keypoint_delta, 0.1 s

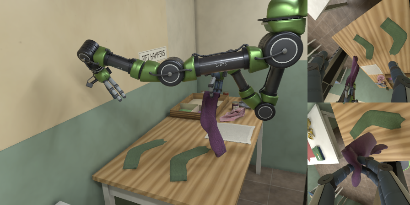R 270 351 1184, -31 88 -36, 58 47 66, 1, tips 0 -13 145, 12 5 147, -12 5 146. L -187 283 1060, 47 88 -1, -37 21 91, 126, tips 0 75 145, 12 -74 146, -12 -74 146. Base. Camera 1500, -2 29 96, 100 8 0

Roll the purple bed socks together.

R500500500503502503497498497t500525487i500480489m500481490 L500500500t500500500i500500500m500500500 B500500500
